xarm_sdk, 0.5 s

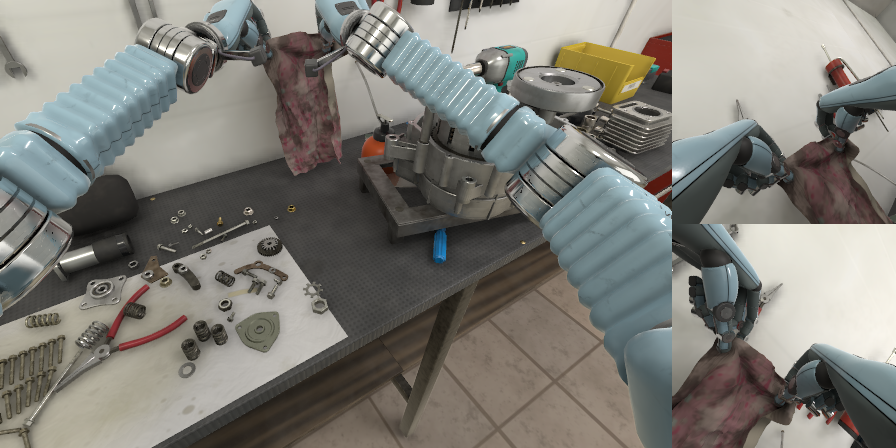R 822 -241 1180, 58 -10 -81, 81 2 58, 0, tips 17 83 125, 18 94 128, 7 70 80, -10 65 58, -22 62 51. L 817 -125 1182, 41 -47 -78, -78 25 -57, 0, tips 17 -82 125, 17 -97 128, 6 -58 80, -9 -58 63, -21 -61 52. Head -19 41. Camera 126 -27 1357, 71 -24 -66, -32 -95 0
right.set_servo_cartesian([821.7, -240.9, 1179.9, 144.3, 5.4, 87.8])
right.set_gripper_position(0)
right.move_thumb(17.4, 83.2, 125.1)
right.move_index(18.1, 94.3, 127.8)
right.move_middle(6.6, 69.8, 79.6)
right.move_ring(-10.0, 65.0, 57.6)
right.move_little(-21.8, 62.2, 51.2)
left.set_servo_cartesian([817.1, -125.5, 1181.7, -143.9, -15.5, -118.9])
left.set_gripper_position(0)
left.move_thumb(17.0, -82.2, 125.4)
left.move_index(17.4, -96.8, 128.2)
left.move_middle(5.6, -58.4, 80.5)
left.move_ring(-9.5, -57.6, 63.3)
left.move_little(-21.1, -61.2, 52.4)
head.move(-18.6, 41.3)

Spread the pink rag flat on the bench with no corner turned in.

right.set_servo_cartesian([811.3, -256.0, 1133.8, 145.6, 8.4, 85.6])
right.move_thumb(18.0, 101.6, 116.6)
right.move_index(22.7, 70.4, 117.7)
right.move_middle(7.4, 69.2, 75.6)
right.move_ring(-10.3, 65.3, 57.5)
right.move_little(-21.1, 62.2, 51.0)
left.set_servo_cartesian([803.0, -140.8, 1139.4, -144.1, -17.7, -121.2])
left.move_thumb(19.4, -102.3, 116.4)
left.move_index(22.4, -73.0, 118.5)
left.move_middle(6.4, -58.1, 75.0)
left.move_ring(-9.9, -57.6, 62.8)
left.move_little(-20.7, -60.9, 52.7)
